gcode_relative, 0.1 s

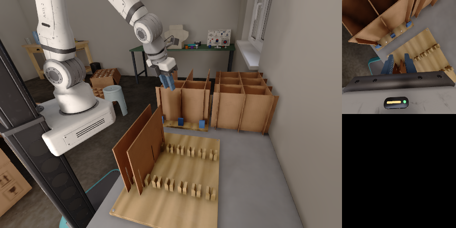R 273 -354 265, 32 -6 -95, -19 -98 0, 28. Base. Camera -224 -718 502, 69 51 -52, 56 -82 -6

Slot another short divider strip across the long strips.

G91 G1 X-13.5 Y-0.9 Z-0.4 A0.0 B0.1 C4.1 S27.6
